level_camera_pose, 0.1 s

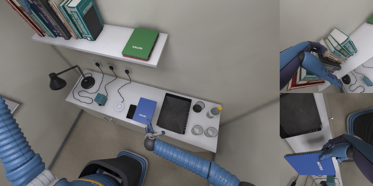R -42 1007 229, -17 30 94, 5 95 -30, 10, tips 14 30 145, 24 55 142, 5 55 142, -9 36 57. L -486 282 617, 0 100 0, -34 0 -94, 116, tips 15 27 139, 23 -111 142, 6 -111 142, -10 -112 137. Camera 1234, -10 90 43, 99 11 0
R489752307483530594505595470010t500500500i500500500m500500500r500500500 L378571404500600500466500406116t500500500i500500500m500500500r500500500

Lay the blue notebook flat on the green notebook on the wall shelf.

R489738311483529594505596471000t503526497i497484493m500484492
